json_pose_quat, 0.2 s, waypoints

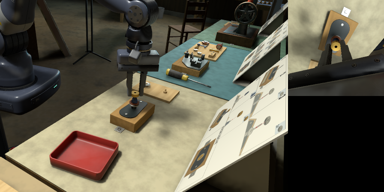R 564 -100 94, 0 0 -100, -91 -42 0, 24. Camera 702 -700 424, -16 86 -49, 97 23 9
{"arm": {"position": [0.564, -0.100, 0.094], "rotation": [0.000, -0.842, 0.540, -0.002], "gripper": 0.024}}

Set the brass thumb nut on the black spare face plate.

{"arm": {"position": [0.564, -0.100, 0.098], "rotation": [-0.001, -0.947, 0.320, -0.003], "gripper": 0.000}}
